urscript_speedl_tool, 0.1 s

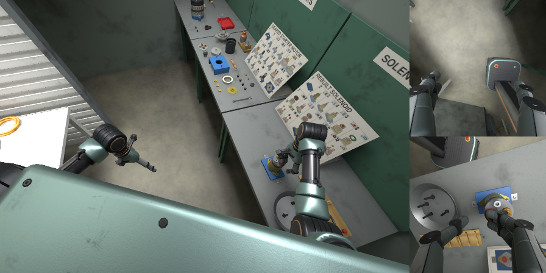R 366 719 268, 2 99 -13, -11 13 99, 31, tips 0 -25 146, 12 23 147, -12 24 147. L -287 681 255, 0 100 0, 97 0 -25, 126, tips 0 75 145, 12 -74 147, -12 -74 147. Base. Camera 1660, 0 86 50, 100 0 0

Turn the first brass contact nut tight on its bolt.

speedl(in_tool([0.045, 0.011, 0.000, -0.01, 0.27, 2.08]), a=5) # right
rq_move(191) # right
set_thumb([0.000, 0.000, 0.000]) # right
set_index([0.000, 0.000, 0.000]) # right
set_middle([0.000, 0.000, 0.000]) # right
speedl(in_tool([0.000, 0.000, 0.000, 0.00, 0.00, 0.00]), a=5) # left
rq_move(0) # left
set_thumb([0.000, 0.000, 0.000]) # left
set_index([0.000, 0.000, 0.000]) # left
set_middle([0.000, 0.000, 0.000]) # left
set_base([0.000, 0.000, 0.00])
